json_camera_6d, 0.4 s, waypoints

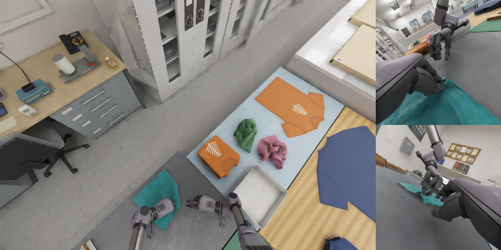R 31 480 867, -66 28 70, -72 -49 -49, 32, tips 17 38 125, 24 85 126, 5 85 125, -11 40 66, -27 37 59. L -89 496 859, 28 44 85, -82 57 -3, 0, tips 15 -37 125, 20 -45 123, 5 -48 126, -12 -41 57, -27 -39 53. Base. Camera 1819, 0 -41 -91
{"right": {"position": [0.031, 0.480, 0.867], "rotation": [-0.205, 0.829, -0.521, -0.724, -0.486, -0.489], "gripper": 0.032, "thumb": [0.017, 0.038, 0.125], "index": [0.024, 0.085, 0.126], "middle": [0.005, 0.085, 0.125], "ring": [-0.011, 0.040, 0.066], "little": [-0.027, 0.037, 0.059]}, "left": {"position": [-0.089, 0.496, 0.859], "rotation": [0.503, 0.691, -0.519, -0.818, 0.574, -0.028], "gripper": 0.000, "thumb": [0.015, -0.037, 0.125], "index": [0.020, -0.045, 0.123], "middle": [0.005, -0.048, 0.126], "ring": [-0.012, -0.041, 0.057], "little": [-0.027, -0.039, 0.053]}, "base": [0.000, 0.000, 0.000]}

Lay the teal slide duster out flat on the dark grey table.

{"right": {"position": [0.030, 0.480, 0.867], "rotation": [-0.207, 0.829, -0.520, -0.724, -0.487, -0.489], "gripper": 0.034, "thumb": [0.017, 0.038, 0.125], "index": [0.024, 0.086, 0.126], "middle": [0.005, 0.085, 0.125], "ring": [-0.012, 0.040, 0.065], "little": [-0.027, 0.037, 0.059]}, "left": {"position": [-0.085, 0.488, 0.850], "rotation": [0.482, 0.684, -0.548, -0.805, 0.592, 0.032], "gripper": 0.000, "thumb": [0.016, -0.054, 0.120], "index": [0.020, -0.041, 0.122], "middle": [0.005, -0.040, 0.122], "ring": [-0.012, -0.042, 0.056], "little": [-0.027, -0.040, 0.051]}, "base": [0.000, 0.000, 0.000]}
